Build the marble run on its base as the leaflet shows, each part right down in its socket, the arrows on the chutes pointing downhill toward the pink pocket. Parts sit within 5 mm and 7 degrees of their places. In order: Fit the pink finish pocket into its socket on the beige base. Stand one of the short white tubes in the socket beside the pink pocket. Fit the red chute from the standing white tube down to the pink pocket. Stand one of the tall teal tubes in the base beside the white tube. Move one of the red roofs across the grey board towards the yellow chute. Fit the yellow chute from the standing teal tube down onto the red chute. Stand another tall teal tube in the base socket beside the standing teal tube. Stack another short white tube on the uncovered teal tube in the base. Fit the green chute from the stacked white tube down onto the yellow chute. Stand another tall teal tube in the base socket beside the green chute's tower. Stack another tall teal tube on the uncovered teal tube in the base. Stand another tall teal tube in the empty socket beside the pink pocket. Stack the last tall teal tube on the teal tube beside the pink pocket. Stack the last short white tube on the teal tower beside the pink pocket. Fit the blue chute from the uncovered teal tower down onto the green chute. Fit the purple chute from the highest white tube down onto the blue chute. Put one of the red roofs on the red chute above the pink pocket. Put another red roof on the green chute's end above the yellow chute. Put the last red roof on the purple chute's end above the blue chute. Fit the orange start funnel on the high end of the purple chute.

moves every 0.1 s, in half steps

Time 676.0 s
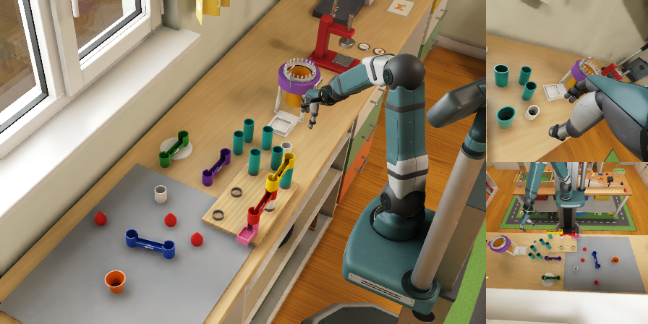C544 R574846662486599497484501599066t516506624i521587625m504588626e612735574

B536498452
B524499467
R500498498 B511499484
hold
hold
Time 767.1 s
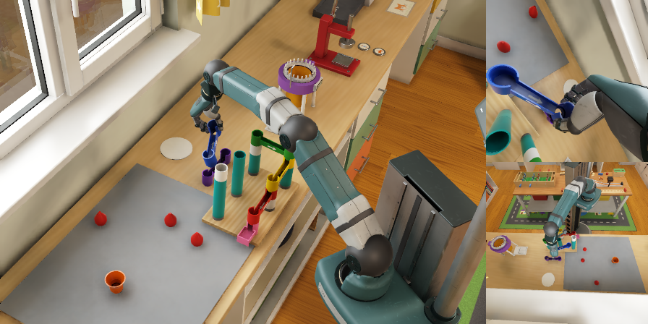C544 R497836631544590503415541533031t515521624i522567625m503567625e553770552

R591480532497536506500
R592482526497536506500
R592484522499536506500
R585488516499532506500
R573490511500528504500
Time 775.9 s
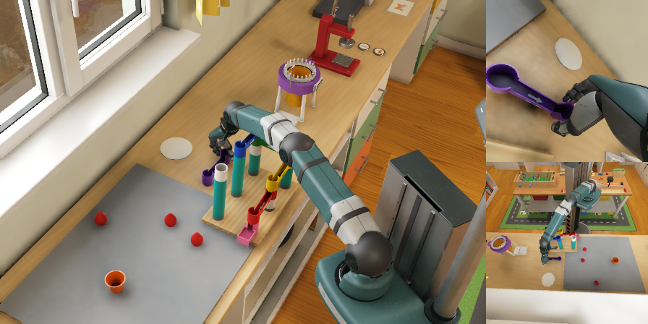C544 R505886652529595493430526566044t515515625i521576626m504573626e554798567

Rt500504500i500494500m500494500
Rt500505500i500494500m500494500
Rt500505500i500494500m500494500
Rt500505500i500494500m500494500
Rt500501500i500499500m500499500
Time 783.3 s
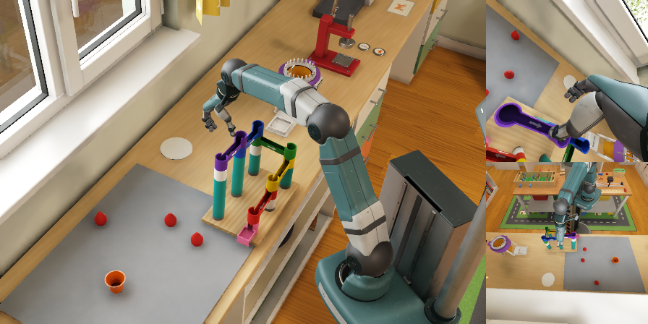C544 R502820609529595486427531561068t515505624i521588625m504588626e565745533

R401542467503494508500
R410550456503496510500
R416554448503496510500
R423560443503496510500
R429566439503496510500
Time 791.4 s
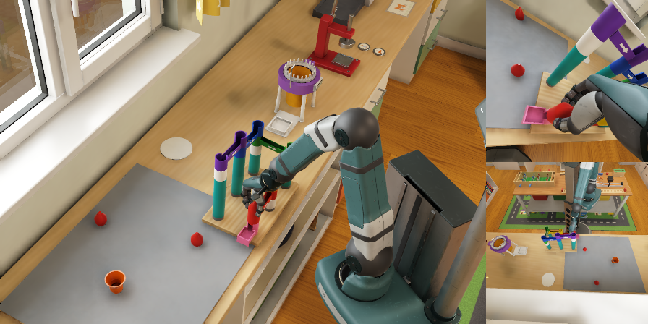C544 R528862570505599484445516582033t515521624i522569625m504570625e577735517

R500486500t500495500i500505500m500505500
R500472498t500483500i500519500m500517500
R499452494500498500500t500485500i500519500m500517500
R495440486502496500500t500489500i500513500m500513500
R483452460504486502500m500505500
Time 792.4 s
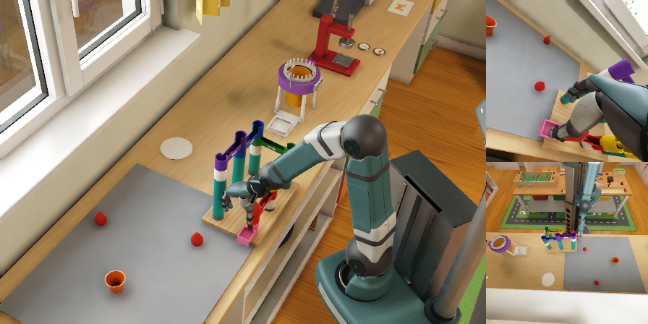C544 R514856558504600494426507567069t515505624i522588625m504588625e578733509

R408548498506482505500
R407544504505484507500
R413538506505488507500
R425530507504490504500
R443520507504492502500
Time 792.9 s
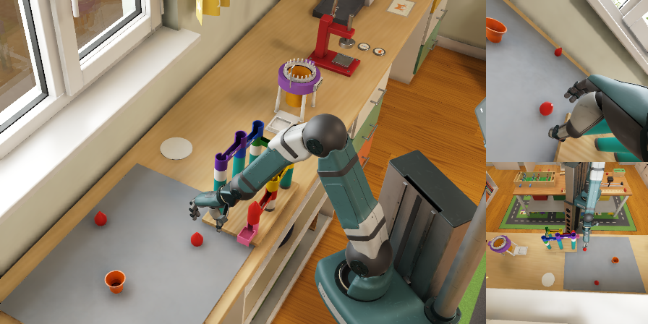C544 R494866559501600499418502557069t515505624i522588625m504588625e559741518

R461514505
R478508502502498502500
hold
R496500500
hold
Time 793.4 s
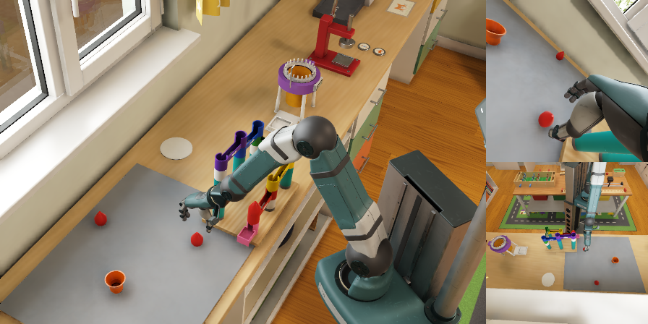C544 R486869560500600500416500554069t515505624i522588625m504588625e555744520

hold
hold
hold
R500518498500500500500t500506500i500495500m500495500
R500538498
R498556498i500495500m500495500
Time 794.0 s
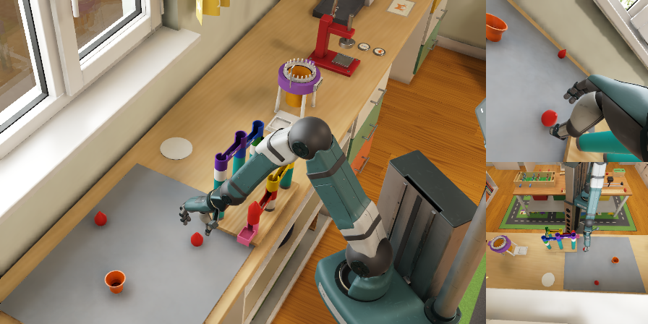C544 R486874559500600500416500554060t515509624i522584625m504584625e553746521

R498564498t500505500i500495500m500495500
R500560498t500504500i500495500m500495500
R500550500t500504500i500495500m500495500
R500534500t500504500i500495500m500495500
R500522500t500504500i500495500m500495500
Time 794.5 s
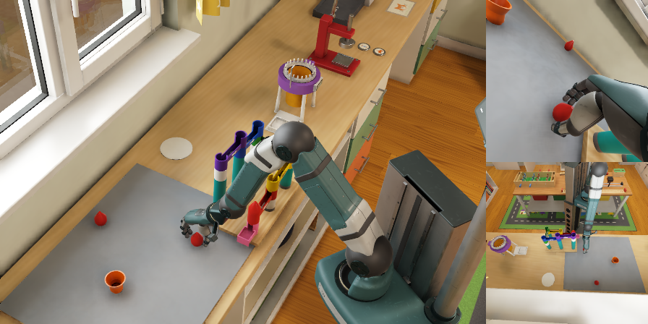C544 R486887559500600500416500554047t515515624i521577625m504577625e545754526

R500510500t500504500i500495500m500495500
Rt500504500i500495500m500495500
Rt500504500i500495500m500495500
Rt500504500i500495500m500495500
Rt500504500i500495500m500495500
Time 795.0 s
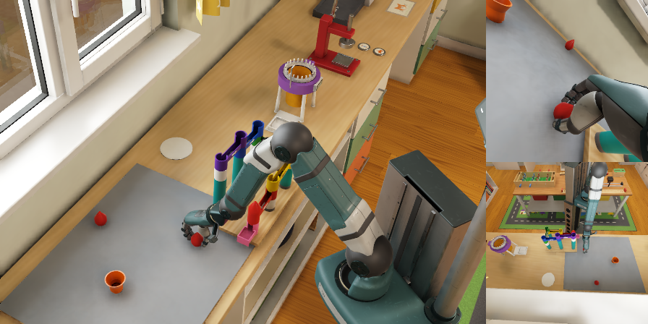C544 R486887559500600500416500554035t515520624i521570625m504570625e544755527

Rt500504500i500495500m500495500
Rt500501500i500499500m499500500
Rt500508499i499496499m500499499
R500498500t501516496i499492497m500497498
R500488500t501521495i499488496m501494498
R500472500
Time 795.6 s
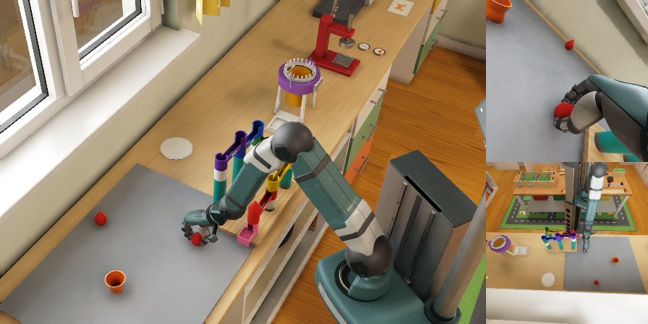C544 R486887559500600500416500554031t515522624i521568625m504569625e545754526

R500448500i500486497m501492498
R504430498m500492498
R518414500500502500500i499487497
R536406501500504500500
R554410503500508500500
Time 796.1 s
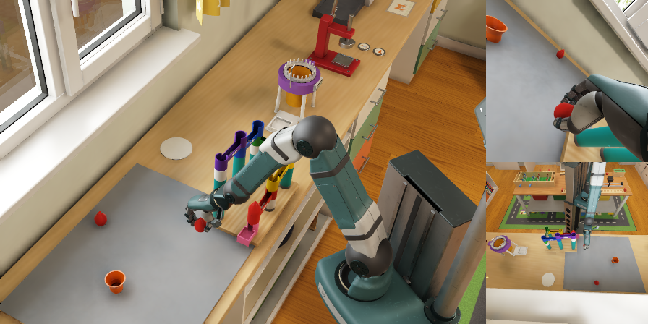C544 R490868559499600500417499555030t515522624i521567625m504568625e558742519

R570420504498510500500
R582432505498514498500
R590440508498516498500
R595446511498518498500
R599452513500520500500
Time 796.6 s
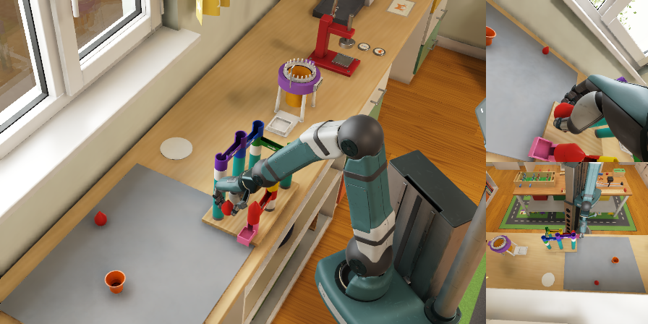C544 R511850560500600499424500565030t515522624i521567625m504568625e580732507

R601456519500522500500
R600460525498526498500
R599464539498530498500
R594468553498532498500
R582474572498532498500
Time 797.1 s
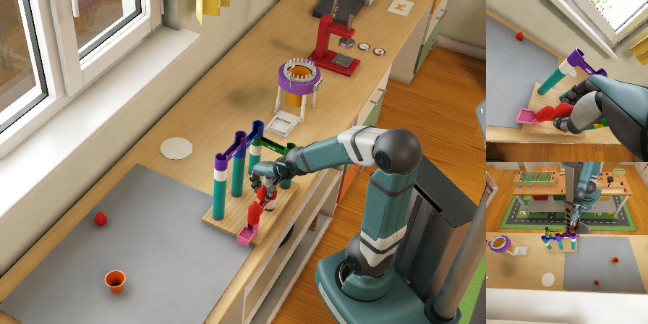C544 R533840566499600498440501580030t515522624i521567625m504568625e596729494

R570478589498532498500
R559486600498528498500
R551490605500526500500
R544494608500522500500
R538494612500520500500
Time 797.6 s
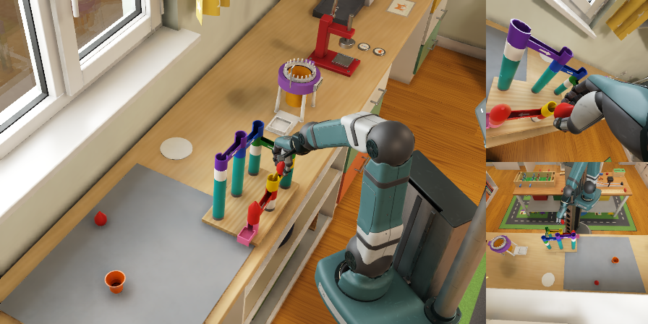C544 R548836589498600497462502592030t515522624i521567625m504568625e592730503

R534496614500518500500
R532500609500516500500
R529500599502512500500
R526500587502510500500
R518500566502508500500
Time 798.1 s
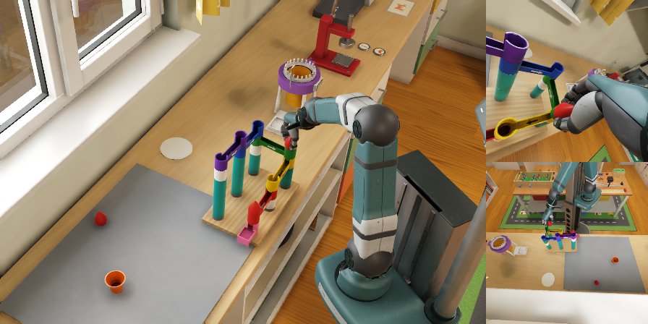C544 R555835615498600496475503597030t515522624i521567625m504568625e588734521

R512502543
R508500525500502500500
R507500513500502500500
hold
R502500502502500500500t501516496i500493498m501493498
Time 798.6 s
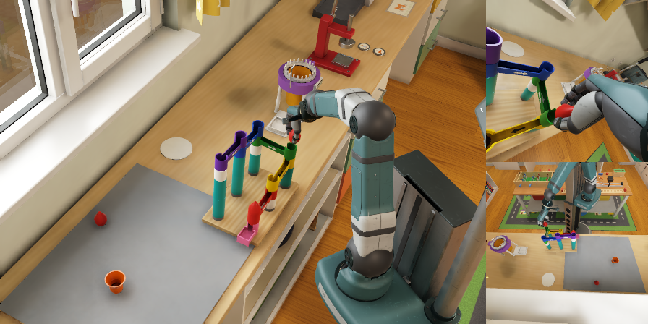C544 R557835624498600496478503598029t515523624i521565625m503569625e588736525

R500500500t501513497i500494498m501494498
hold
hold
R494514501500498500500
R488526503500496498500
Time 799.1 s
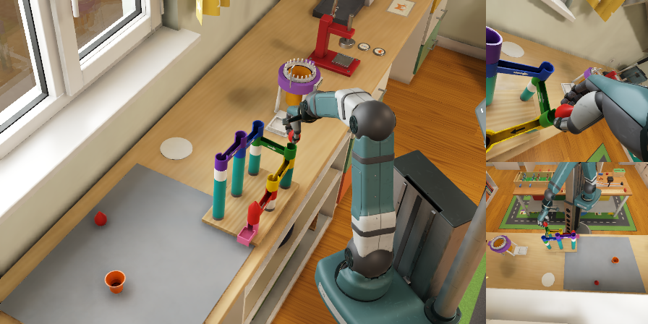C544 R557836624498600497478502598029t515522624i521565625m504569625e587736526

R490532503
R496528500
R500522498500500500500
R500518500
R500516500
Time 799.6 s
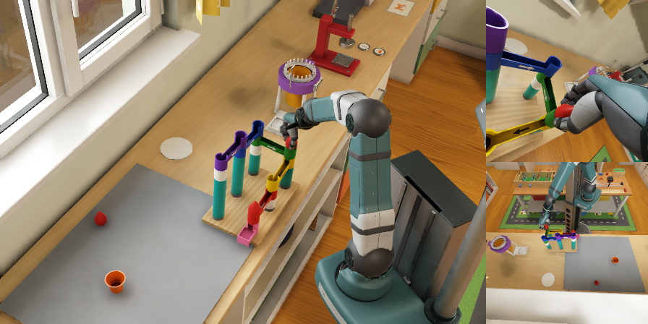C544 R556843624498600497476503597029t515522624i521565625m504569625e586738530

R500516500
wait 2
Rt501516497
Rt501518496i499492498m500493498
Rt501514497i499494498m500494498
Rt500505499i500498499m500498499
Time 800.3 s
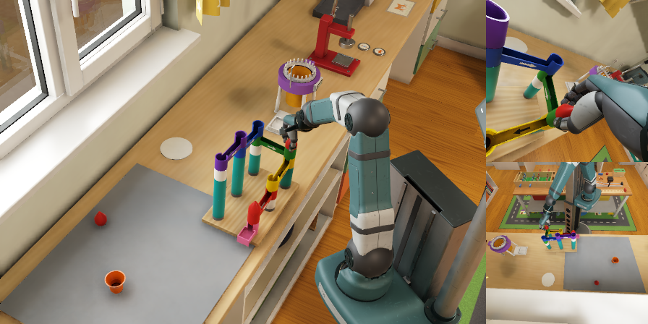C544 R556845624498600497476503597029t515523624i521565625m504569625e586738531

R500498500t500498500i500501500m500501500
Rt500496500i500503500m500503500
R500496500t500495500i500505500m500505500
R500484500t500484500i500521500m501516500
R500470500i500520501m501517500
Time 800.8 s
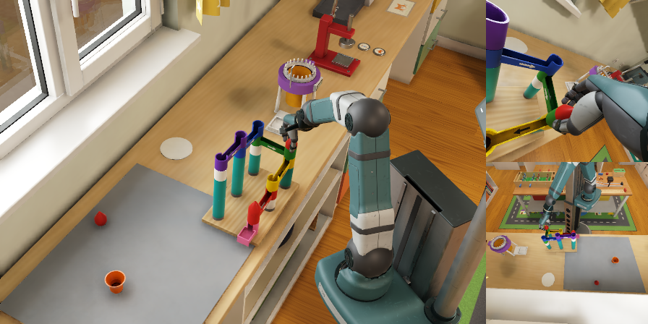C544 R556844624499600497476503597038t515518624i521569625m503573625e586738530

R498448500t500489500
R492430499
R476414498500498502500
R456410496500494502500
R432422494500492504500
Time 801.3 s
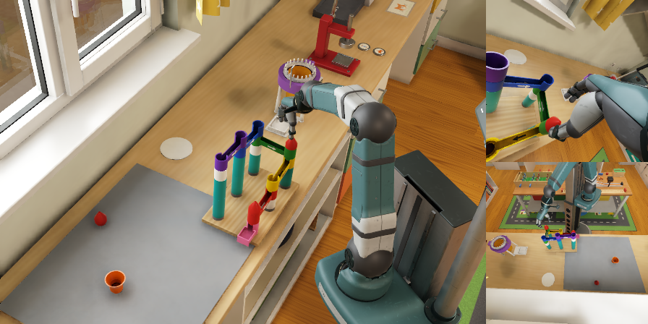C544 R551825624498600497474502597068t515505624i521588626m504588625e587734522

R414440492499490506500
R401462489499488506500
R395478484499488506500
R391494482499488508500
R389504480499490508500
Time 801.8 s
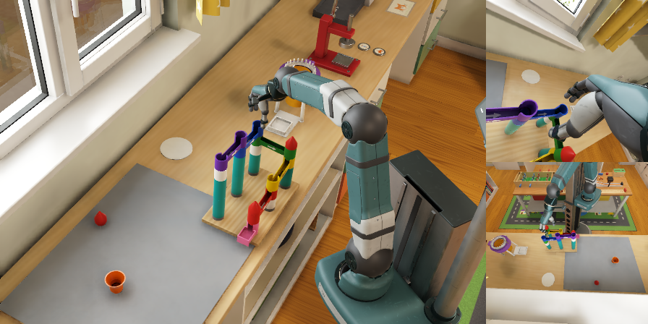C544 R529815621494600496466501594068t515505624i521588626m504588625e582735522

R390512476499490508500
R390516474499490508500
R392522472499490508500
R394528472499490506500
R396530471497490506500
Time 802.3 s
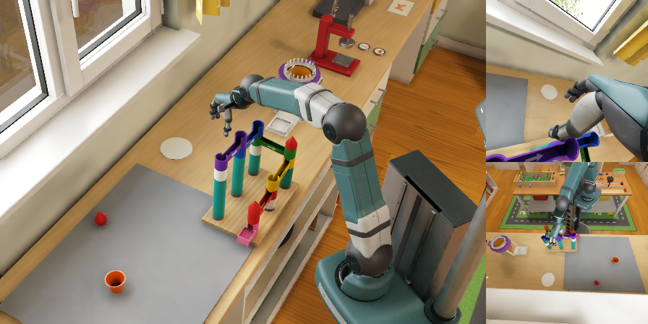C544 R498820615487599494456500590068t515505624i521588626m504588625e571740527

R397530467497490508500
R399534465497492508500
R401538465497492508500
R403540465497492508500
R403540463497492508500
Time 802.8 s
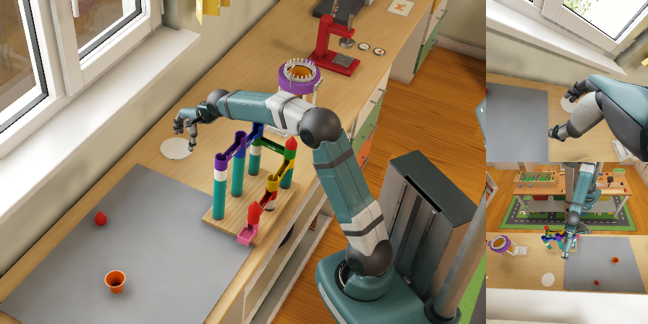C544 R475828607483598490450500586068t515505624i521588626m504588625e558747531

R405542461497494508500
R407546461497494508500
R409548462497494508500
R409548460497494508500
R411550458495494508500
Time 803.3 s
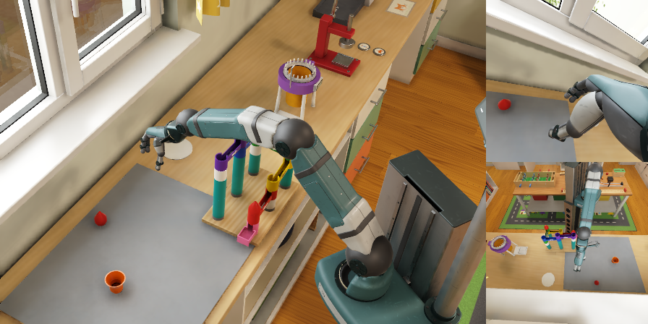C544 R448841596477596486444499583068t515505624i521588626m504588625e544759533

R413554458495496506500
R415554458495496506500
R415556458495496508500
R418558456495496508500
R422562457495498508500
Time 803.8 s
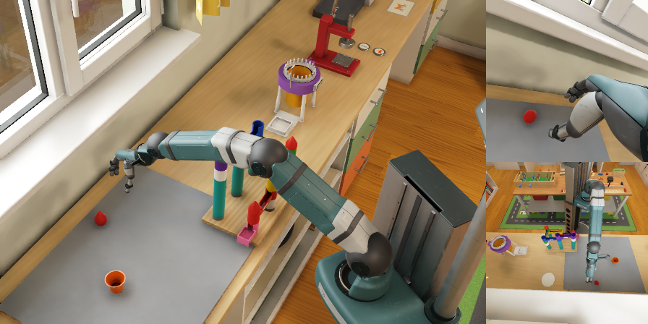C544 R428854586474595481441500581068t515505624i521588626m504588625e530776532

R431558462495498506500
R443550467497498506500
R456538476
R471526485498500504500
R485514491
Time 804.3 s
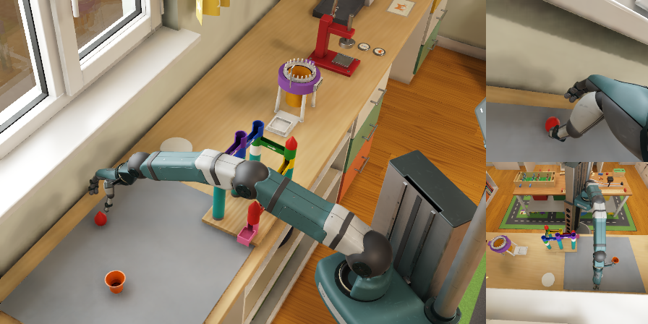C544 R412868578471593477440500580068t515505624i521588626m504588625e522792531

R493506493
hold
hold
hold
hold
hold
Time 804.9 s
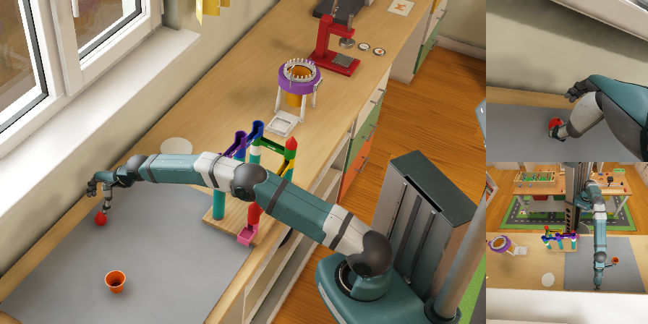C544 R411869577470593477440500580068t515505624i521588626m504588625e522794531

R500518500t500506500i500496500m500495500
R500538500
R500556500m500495500
R500562500t500505500i500496500m500495500
R502560500t500504500i500496500m500495500
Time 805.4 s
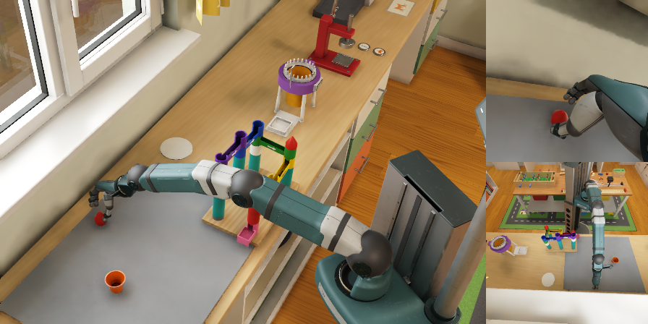C544 R411881577470593477440501580056t515511624i521583626m504582625e521800531

R502550500t500504500i500496500m500495500
R500534500t500504500i500496500m500495500
R500522500t500504500i500495500m500495500
R500512500t500504500i500495500m500495500
Rt500504500i500494500m500495500
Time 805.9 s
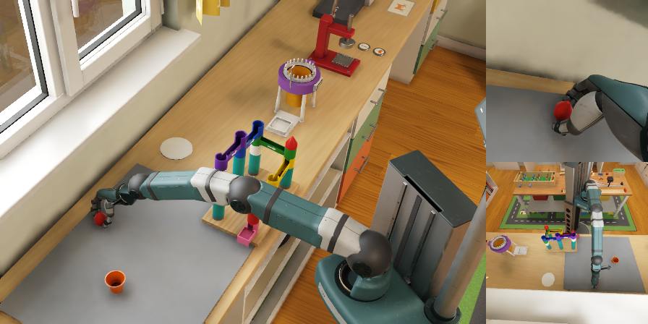C544 R411888577470593477440500580043t515517624i521576626m505574625e520806532

Rt500504500i500494500m500495500
Rt500504500i500494500m500495500
Rt500504500i500494500m500495500
Rt500504500i500494500m500495500
Rt500501500i500498500m499500500
Rt500508498i500495498m500499499
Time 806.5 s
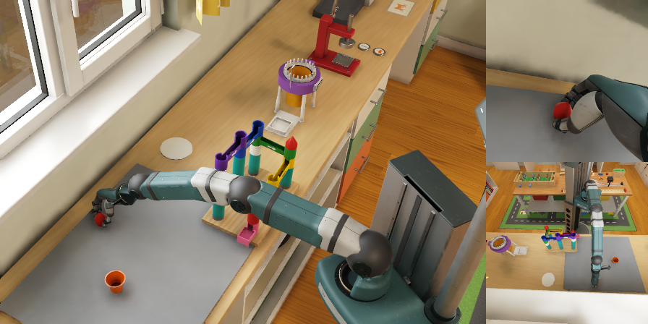C544 R411887577470593477440500580033t515520625i521569626m505568626e520806532

R500498500t501516496i500491497m500497498
R500486500t501521495i499487496m500494498
R504470500
R518452506i499486496m500493498
R533440511500504500500
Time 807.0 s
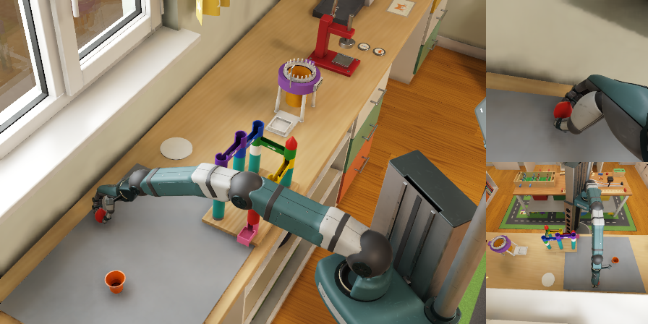C544 R412884577470593477440500580031t515522624i521568625m504568625e521800532

R553430517500506500500
R566424520500508500500
R576424525498508500500
R578426525498510498500
R580430525498510498500
